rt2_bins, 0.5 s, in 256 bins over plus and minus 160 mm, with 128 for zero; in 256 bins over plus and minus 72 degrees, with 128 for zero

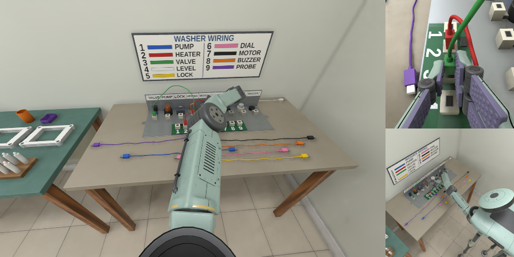R 860 -85 56, -2 81 -59, 100 0 -3, 13. Base. Head -5 42. Camera 236 -7 554, 74 -6 -67, -9 -100 0

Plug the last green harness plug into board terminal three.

0 128 128 138 131 128 127 203 128 128 128 128 128
